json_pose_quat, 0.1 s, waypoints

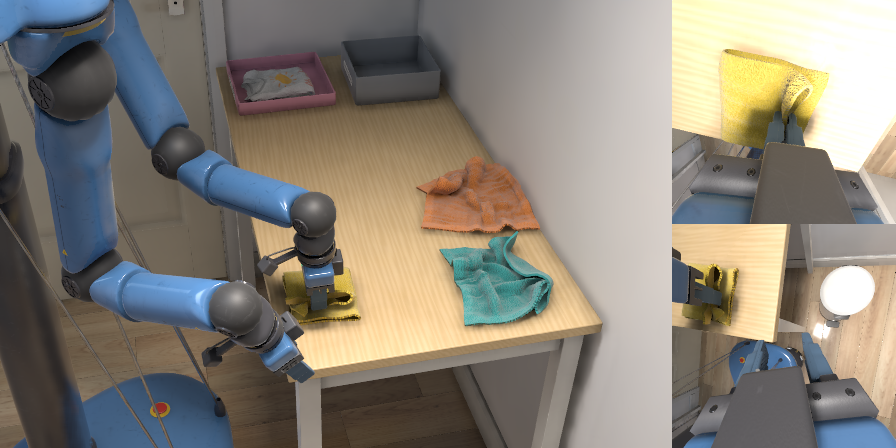R 348 -334 80, 41 32 -85, 30 -93 -21, 50. L 421 -143 29, 5 16 -99, -3 -99 -16, 7. Base. Camera 210 -1325 1093, 16 79 -60, 98 -20 0
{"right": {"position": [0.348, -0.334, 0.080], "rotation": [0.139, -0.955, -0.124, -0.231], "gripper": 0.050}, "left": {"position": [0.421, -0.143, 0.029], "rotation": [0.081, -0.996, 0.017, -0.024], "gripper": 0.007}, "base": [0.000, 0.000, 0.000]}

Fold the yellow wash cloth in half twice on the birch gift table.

{"right": {"position": [0.349, -0.334, 0.080]}, "left": {"position": [0.421, -0.143, 0.028], "rotation": [0.081, -0.996, 0.017, -0.023]}, "base": [0.000, 0.000, -0.001]}
